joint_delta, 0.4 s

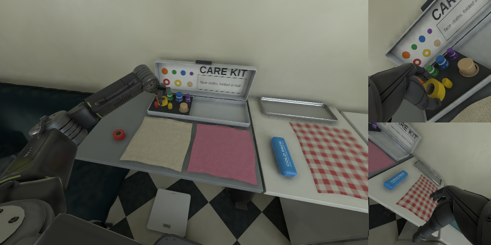R joints -65 69 92 127 88 -80 17, 351 -440 221, 0 0 -100, 100 0 0, 81, tips 13 -10 103, 18 89 104, 3 90 105, -11 90 102, -24 88 86. L joints 63 47 -56 89 45 -71 42, 640 277 92, 6 0 -100, -99 -10 -6, 41, tips 12 -11 104, 20 -65 105, 5 -65 105, -8 -35 47, -18 -35 43. Torso joints 690. Base. Head 16 46. Camera 130 22 512, 67 19 -72, 28 -96 0

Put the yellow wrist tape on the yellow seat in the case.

R500499500500501500499500 L510439488442470510503485t501484498i499507499m500508498r500500500l501501501 B500500500 E499500
